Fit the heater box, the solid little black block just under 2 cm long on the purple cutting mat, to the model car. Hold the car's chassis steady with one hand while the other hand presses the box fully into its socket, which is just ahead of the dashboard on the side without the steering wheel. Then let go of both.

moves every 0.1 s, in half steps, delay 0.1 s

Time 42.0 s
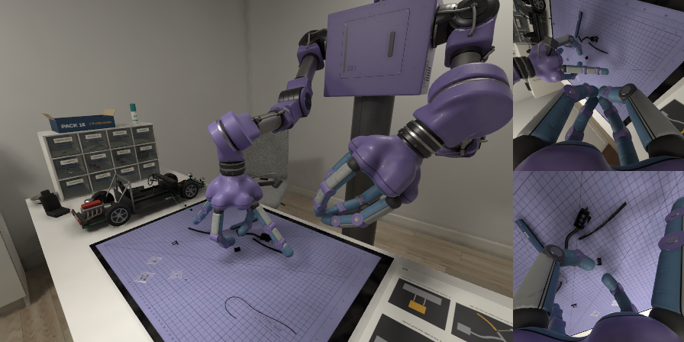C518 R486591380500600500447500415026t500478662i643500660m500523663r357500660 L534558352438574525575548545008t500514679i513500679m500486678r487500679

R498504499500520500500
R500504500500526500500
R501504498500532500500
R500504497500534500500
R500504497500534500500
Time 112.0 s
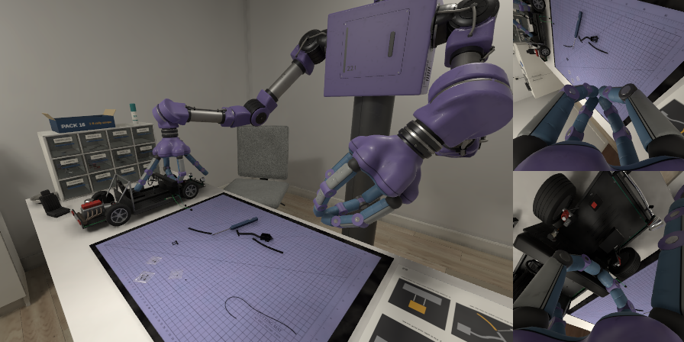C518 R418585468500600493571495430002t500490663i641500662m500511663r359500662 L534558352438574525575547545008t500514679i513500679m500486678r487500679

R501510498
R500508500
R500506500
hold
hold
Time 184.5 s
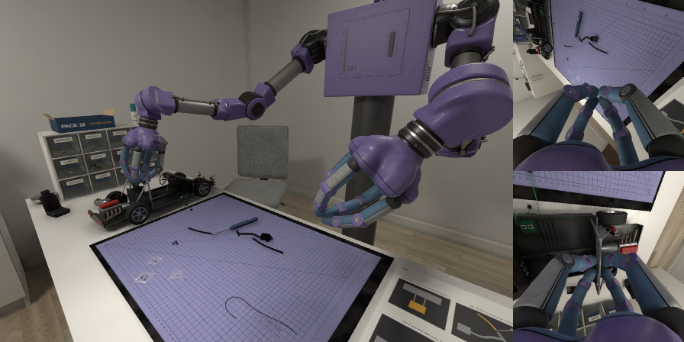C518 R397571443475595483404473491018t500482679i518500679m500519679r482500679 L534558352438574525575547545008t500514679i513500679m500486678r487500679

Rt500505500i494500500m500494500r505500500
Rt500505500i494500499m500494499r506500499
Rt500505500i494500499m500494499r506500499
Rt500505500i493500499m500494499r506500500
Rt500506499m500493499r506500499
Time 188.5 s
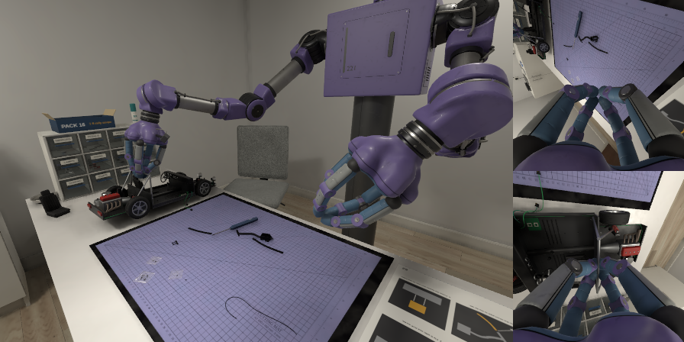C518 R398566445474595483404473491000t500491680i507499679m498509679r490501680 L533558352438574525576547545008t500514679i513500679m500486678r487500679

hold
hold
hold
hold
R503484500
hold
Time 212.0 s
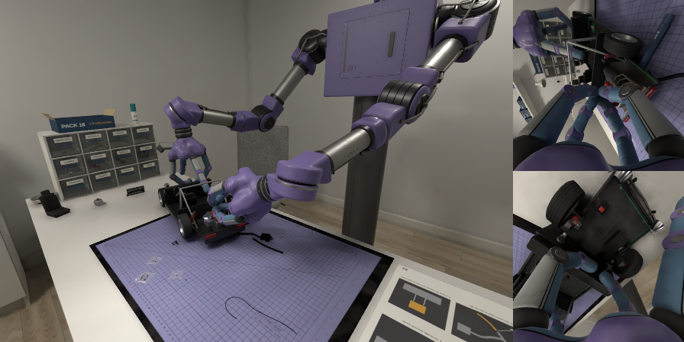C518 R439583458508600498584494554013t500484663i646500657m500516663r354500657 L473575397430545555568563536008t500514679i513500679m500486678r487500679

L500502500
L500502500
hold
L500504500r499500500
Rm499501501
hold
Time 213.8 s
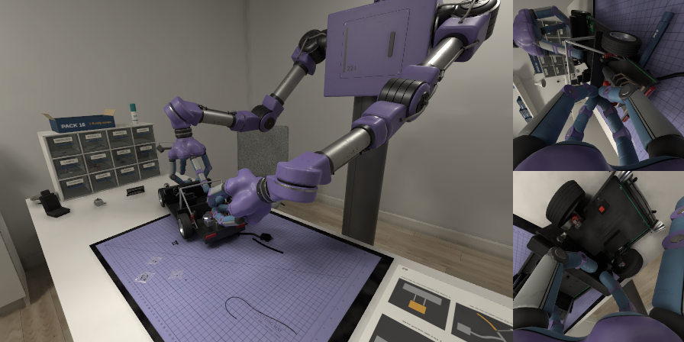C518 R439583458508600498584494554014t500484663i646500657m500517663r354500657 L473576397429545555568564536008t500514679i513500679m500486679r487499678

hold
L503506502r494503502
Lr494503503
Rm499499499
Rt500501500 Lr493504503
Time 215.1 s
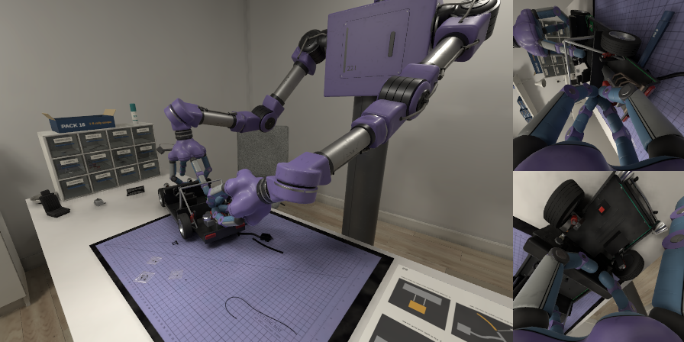C518 R439584459507600499584494554012t500484663i646500657m500515662r354500657 L473576397429545555568564536009t500514679i513500679m500486679r488499678

Rt500499500m499501501 Lr490505504
Lr490506504
hold
Rm499501501 Lr490506504
hold
R500504500t500500501 Lr489506504
R500506500m499501500
R501506498
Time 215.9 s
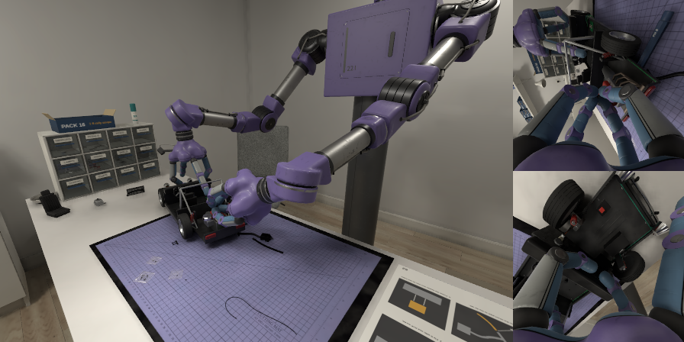C518 R439585459507600498584495554013t500484662i646500657m500516663r354500657 L473576397429545555568564536009t500514679i513500679m500486679r488499678

R500506497m499501500
Lr488506505
R501506498
R501506498 Lr488506505
R500506500501500498500t500499501
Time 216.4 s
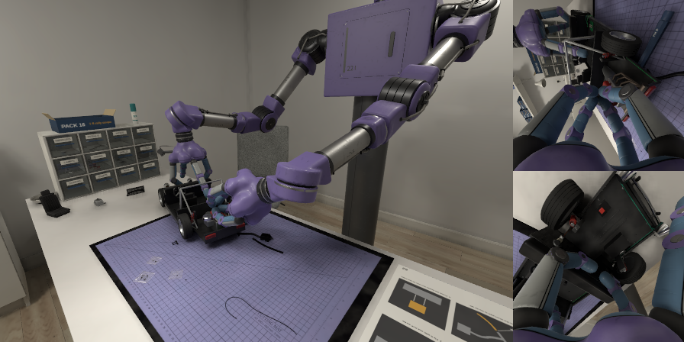C518 R439586458507600498584495554013t500484663i646500657m500516663r354500657 L473576397429545555568564535009t500514679i513500679m500486679r487500678

R500508500 L502506504r488506505
hold
R500508500m500501502 Lr488506505
Rt500500499
R500508500m500502503
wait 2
R500506500m500502504 Lr489505504
R500500500
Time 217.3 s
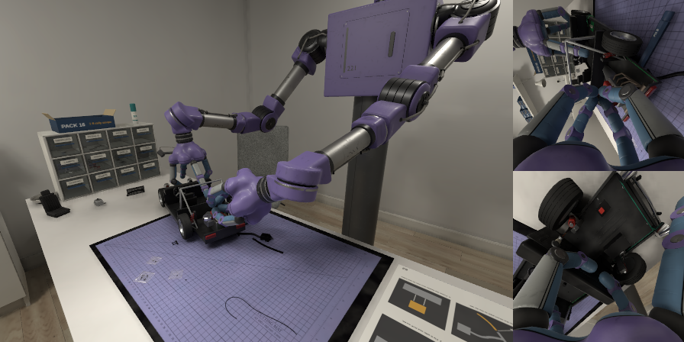C518 R439587459508600499584494554013t500483663i646500657m500516661r354500657 L473575397429545555568564536009t500514679i513500679m500486679r486501679

R500490500t500501500m500503504
R499480502
R499466502
R497456500m500499499
R498450499m500498498
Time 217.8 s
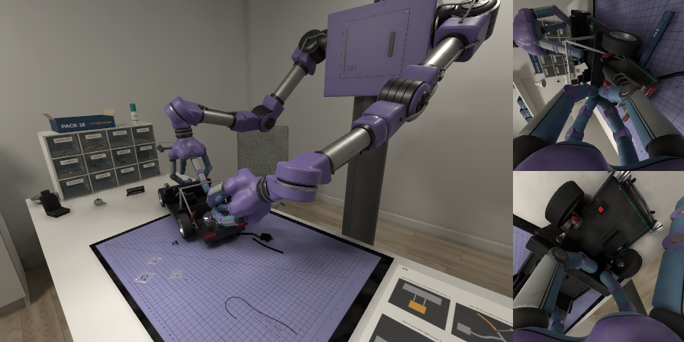C518 R439581459507600499584495554015t500484663i646500657m500518665r354500657 L473575397429545555568564536009t500514679i513500679m500486679r486500679

R497452500 L503506502r489504504
R497462500
R500476500 Lr489504504
hold
R500498500
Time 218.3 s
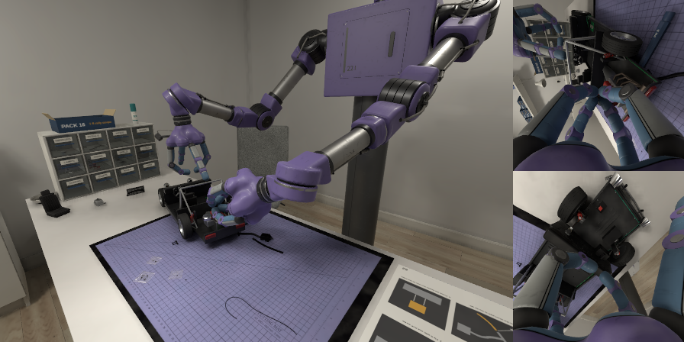C518 R439571459507600499584495554013t500484663i646500657m500516663r354500657 L473575397429545555568564536009t500514679i513500679m500486679r486500679

hold
Lr490504504
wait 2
R498498499 L503504502
R498492499 L503500502503500500500
R500482500 L504494501503500502500r491504504
R500474500 L504486498503500502500
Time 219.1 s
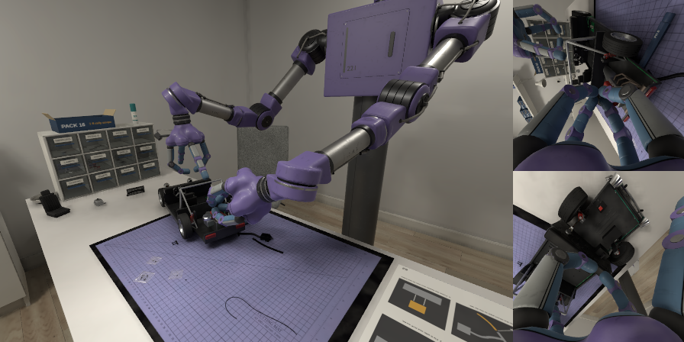C518 R439571459508600499584494554013t500484663i646500657m500516663r354500657 L473575397429545555568564536009t500514679i513500679m500486679r484500680

R501466496497504500500 L509476494504500501500r496503502
R502462494496508502500 L516470487504500501500r503499499
R501458491497512505500 L525466479r508497497
R503460485495516507500 L535466471500498500500r508496496
R506462482494520505500 L547466462498496496500
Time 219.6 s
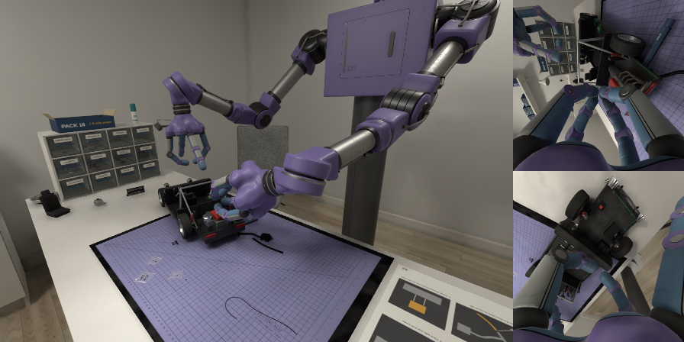C518 R439562457505600496587497550013t500484663i646500657m500516663r354500657 L477568394429543556568563538009t500514679i513500679m500486679r481502682

R508464481492524504500 L556470456497496493500
R508470481493528503500 L562476451496494492500
R509478480496532502500 L567482450495492489500
R509484480496534499500 L573486449492492487500
R511490481498534496500 L575492446492490487500
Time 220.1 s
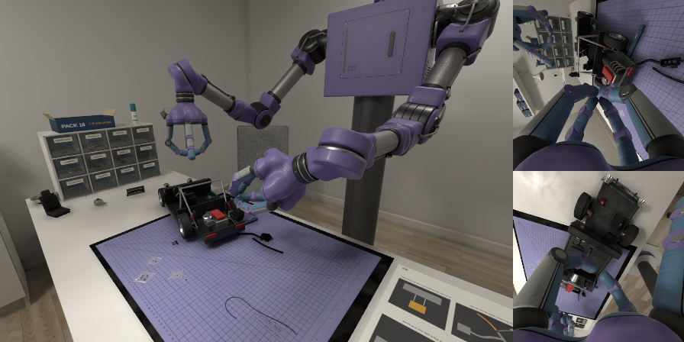C518 R441553452499600490596504527013t500484663i646500657m500516663r354500657 L492561382429549550569560540009t500514679i513500679m500486679r486500679

R512494484499534494500 L578496445493490485500
R513496482499534494500 L580496446492490484500
R509498484499530494500 L578494445492490484500
R505498489501524496500 L578496445492490484500
R506498492500516497500 L575496446490490486500
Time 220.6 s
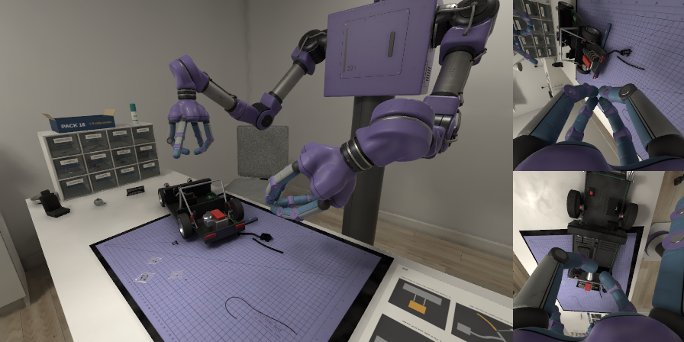C518 R444551448500599488600499496013t500484663i646500657m500516663r354500657 L513560367432563538573554542009t500514679i513500679m500486679r486500679

R503498495501508498500 L572498450492490487500
L562496458494492488500
R500500497500500500500 L550496464495494489500
L533498477496496492500
L519500487496496495500
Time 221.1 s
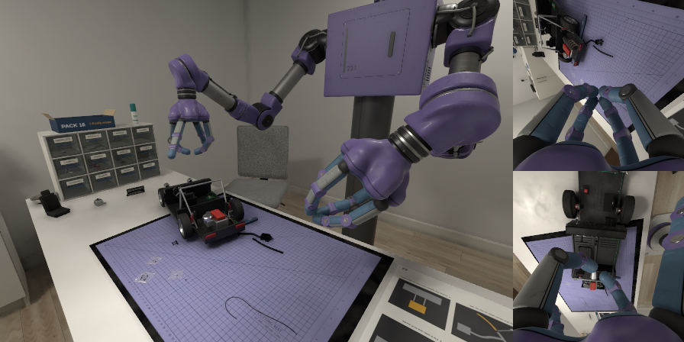C518 R445551446501599489599498488013t500484663i646500657m500516663r354500657 L531559354437572528575548545009t500514679i513500679m500486679r486500679

L509502494
hold
hold
hold
Rt500496503i498500501m500504502r502500501
Rt500476515i490500508m500524514r510500508
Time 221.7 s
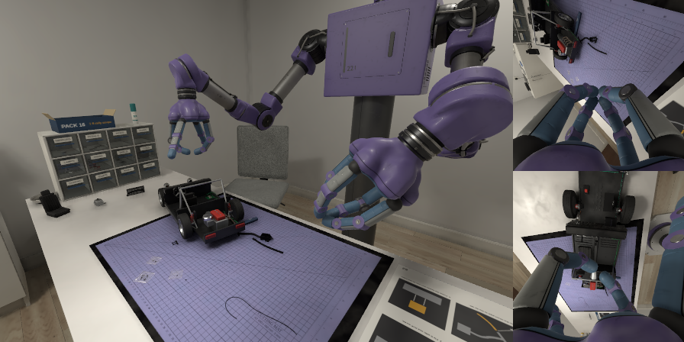C518 R445551446501599489599498488013t500484663i646500658m500516663r354500657 L534559353438574526575547546009t500514679i513500679m500486679r486500679

Rt500451520i478500515m500551519r522500515
Rt500426514i470500518m500569516r530500518
Rt500434502i474500514m500566503r527500514
Rt500456495i484500507m500545496
Rm500524494
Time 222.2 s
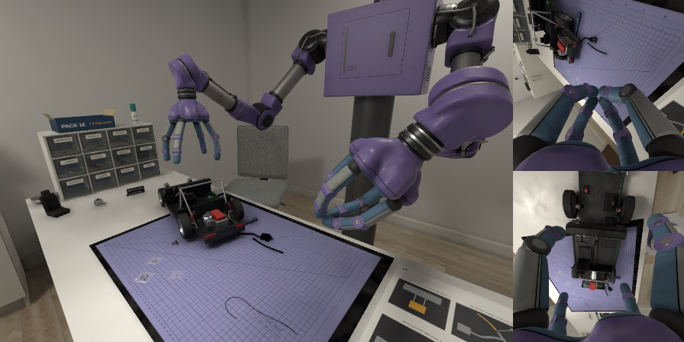C518 R445551446501599489599498488173t500401682i614500678m500594683r386500677 L534559353438574526575547546009t500514679i513500679m500486679r486500679

hold
hold
R500500500500502500500t500515500i488500500m500489500r512500500
R500500500500504500500t500513500m500488500
R501500498500506500500t500510500i489500500m500489500r511500500
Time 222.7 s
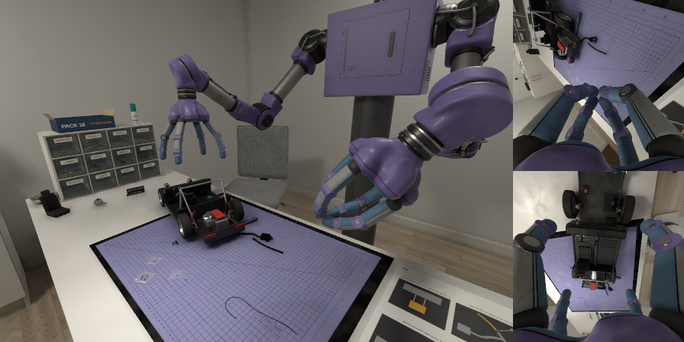C518 R445551446500599489599498487184t500399680i603500680m500602679r397500679 L534559353438574526575547546009t500514679i513500679m500486679r486500679

R502500497500508497500t500505499i489500499m500490499r511500499
R503502495500510497500t500505500i489500500m500489500r511500500
R503502495500512497500t500505500i489500500m500489500r511500500
R505502493500516497500t500506500i488500500m500488500r512500500
R506500492500518497500t500507500i488500500m500488500r512500500
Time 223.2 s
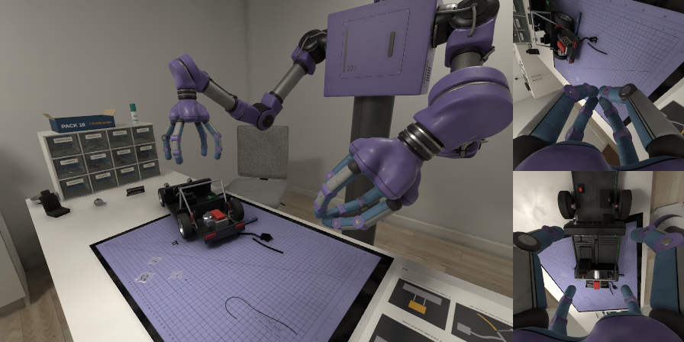C518 R446551445501599488597496478157t500409679i586500679m500585679r414500679 L534559353438574526575547546009t500514679i513500679m500486679r486500679

R507502490500518497500t500508500i488500500m500488500r512500500
R506502492500518497500t500509500i488500500m500488500r512500500
R504502491500518497500t500509500i488500500m500488500r512500500
R504500491500518497500t500509500i488500500m500488500r512500500
R506502492500518497500t500509500i488500500m500488500r512500500
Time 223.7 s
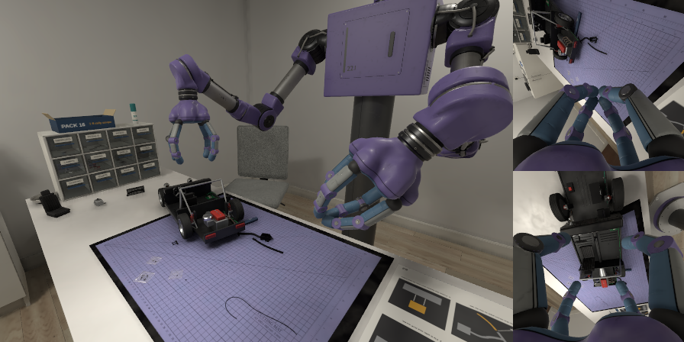C518 R447551443502599487592493461125t500422679i567500679m500567679r433500679 L534559353438574526575547546009t500514679i513500679m500486679r486500679

R506502492500520497500t500510500i488500500m500488500r512500500
R506502492500520497500t500511500i488500500m500488500r512500500
R506500492500518497500t500512500i488500500m500488500r512500500
R506502492500518497500t500512500i488500500m500488500r512500500
R506502492500518497500t500513500i488500500m500488500r512500500
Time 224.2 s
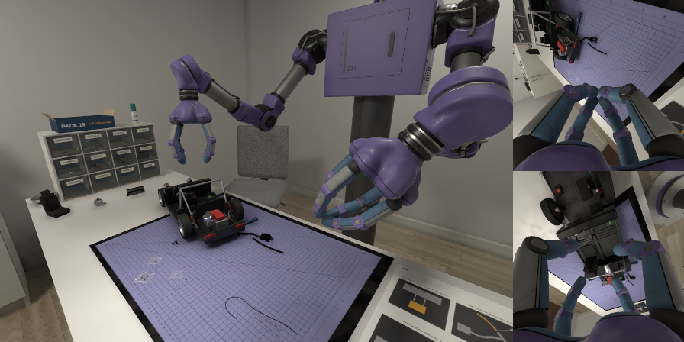C518 R449552441502599487583491445090t500439679i549500679m500549679r451500679 L534559353438574526575547546009t500514679i513500679m500486679r486500679

R506502492501518496500t500513500i487500500m500487500r512500500
R506500492500518497500t500513500i487500500m500487500r513500500
R504500491500518497500t500513500i487500500m500487500r513500500
R506502492500518497500t500513500i487500500m500487500r513500500
R506502492500520497500t500513499i494500499m500494499r506500499
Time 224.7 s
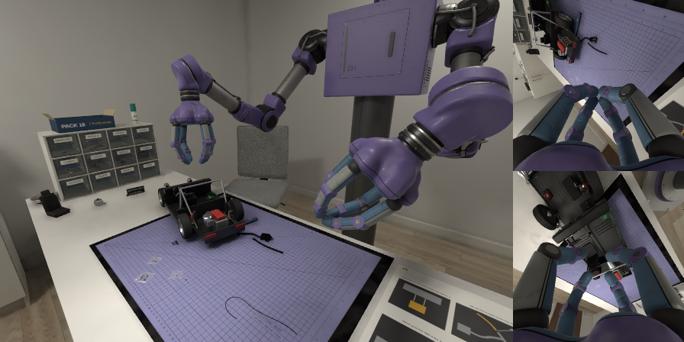C518 R450552438503599486572489432051t500460679i531500680m500530680r469500679 L534559353438574526575547546009t500514679i513500679m500486679r486500679

R506502492498520496500t500513499i495500499m500495499r506500499
R506502492498518496500t500503499i494500498m500494498r506500498
R506502492500518497500t500507496i484500493m500484493r516500493
R507500490500518497500t500502500i498500499m500498499r502500499
R504500491500518497500t500509497i492500495m500492495r508500495
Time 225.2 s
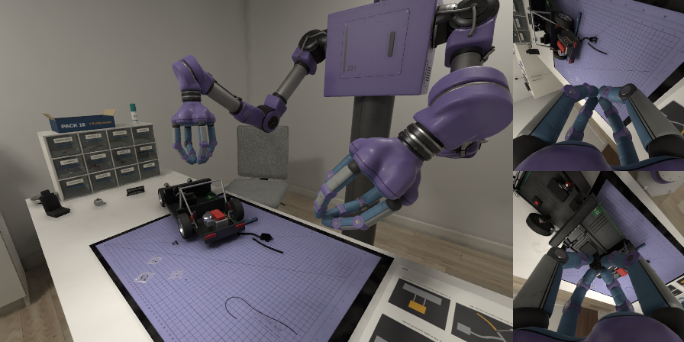C518 R452552436503599485558486420022t500474676i516500675m500516675r484500675 L534559353438574526575547546009t500514679i513500679m500486679r486500679

R503502492500518497500t500499502i508500504m500508504r493500504
R506502492501520496500t500498501i503500502m500503502r497500502
R506502492501520496500t500503499i495500498m500495498r505500498
R506502492500518497500t500501500i499500500m501500500r500499500
R506500492500518497500t500505498i494500497m500494497r506500497
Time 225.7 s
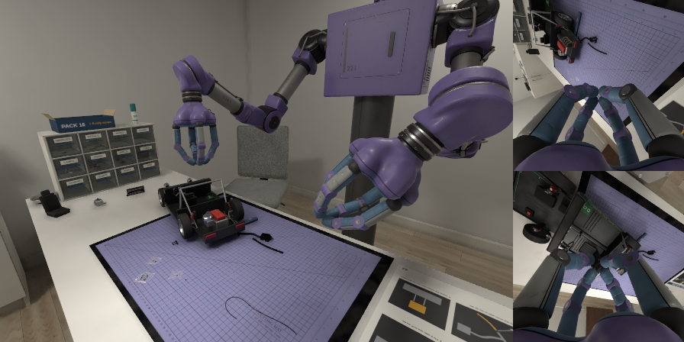C518 R453553434503599484543484411019t500478677i516500675m500516675r484500675 L534559353438574526575547546009t500514679i513500679m500486679r486500679

R506500492500518497500t500497501i505500502m500505502r495500502
R504502491500518497500t500498502i507500503m500507503r493500503
R506502492500518497500
R506502492500520497500
R506502492500520497500m500502501r498500501
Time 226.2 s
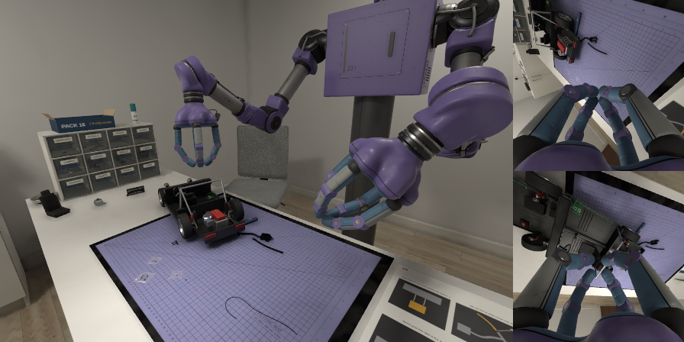C518 R454553431503599483526483405026t500476679i522500678m500522678r478500678 L534559353438574526575547546009t500514679i513500679m500486679r486500679

R506502492500518497500
R506500492500518497500
R506500492500518497500
R504502491500518497500
R504504491500516497500
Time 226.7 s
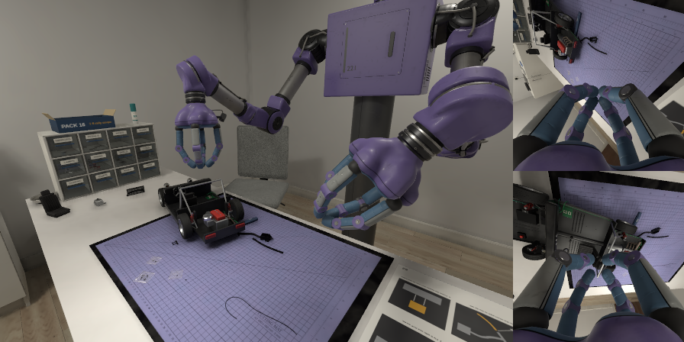C518 R456553429503598482509482402027t500476679i523500678m500523679r477500679 L534559353438574526575547546009t500514679i513500679m500486679r486500679

R506504492500516497500
R506504492500514497500
R505504493498512499500
R505504493498510499500
R505506493500508497500
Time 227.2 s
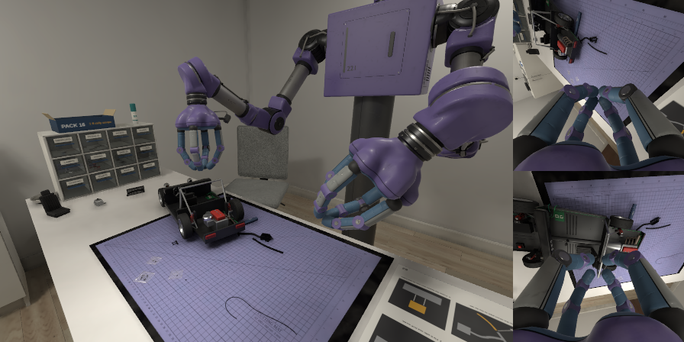C518 R457555427502598481495481402027t500476679i523500678m500523679r477500679 L534559353438574526575547546009t500514679i513500679m500486679r486500679

R505506493500508497500
R505506493500508500500
R505506493500508500500
R505508493501508498500
R503508495500508497500
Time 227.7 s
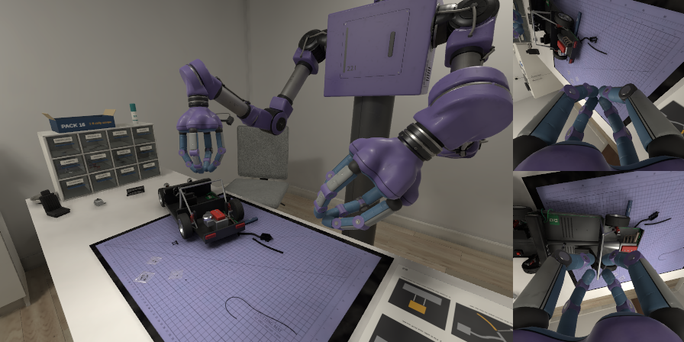C518 R458556425502598481487482403027t500476679i523500678m500523679r477500679 L534559353438574526575547546009t500514679i513500679m500486679r486500679

R503506495498508499500
R503506495500506500500
R505504493500506500500
R502504497
R501504498500504500500
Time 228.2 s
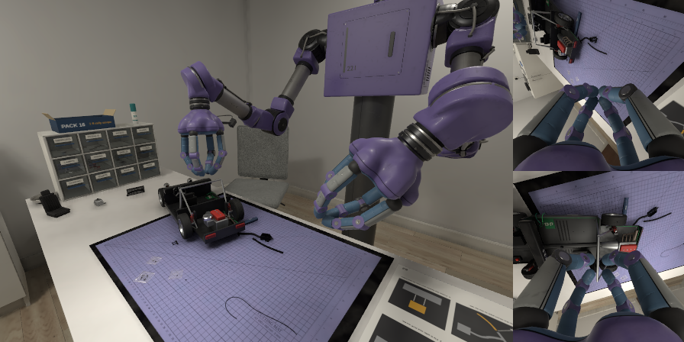C518 R460558423502598481481481404027t500476679i523500678m500523679r477500679 L534559353438574526575547546009t500514679i513500679m500486679r486500679

hold
hold
R501500498
hold
hold
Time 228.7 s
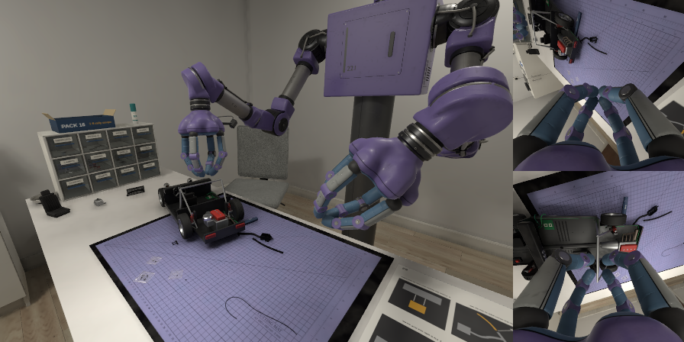C518 R460558423502598481480481404027t500476679i523500678m500523679r477500679 L534559353438574526575547546009t500514679i513500679m500486679r486500679

hold
R498504499
R497508498
R495516497
R495522497
R496526495
